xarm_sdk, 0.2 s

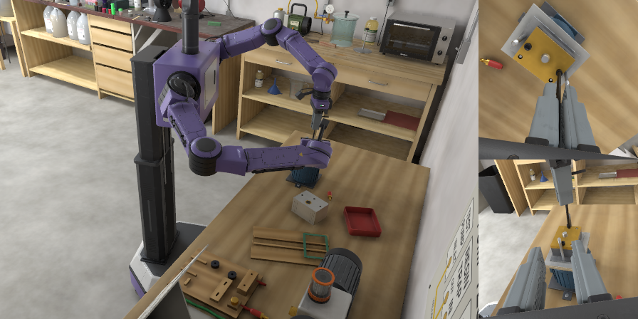R 541 -179 267, -3 95 -31, 100 3 0, 29. L 553 12 238, 0 1 -100, -21 98 1, 8. Base. Camera 451 -1417 934, -11 84 -53, 98 17 6
right.set_servo_cartesian([540.6, -178.9, 267.0, 179.3, -71.8, 92.5])
right.set_gripper_position(267)
left.set_servo_cartesian([553.4, 12.0, 237.9, 179.7, -0.2, -167.8])
left.set_gripper_position(73)
base.move(0.0, 0.0, 0.0)

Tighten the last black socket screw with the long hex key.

right.set_servo_cartesian([540.5, -179.0, 267.0, 179.3, -71.8, 92.5])
left.set_servo_cartesian([552.7, 12.3, 241.7, 179.7, -0.2, -181.8])
left.set_gripper_position(2)
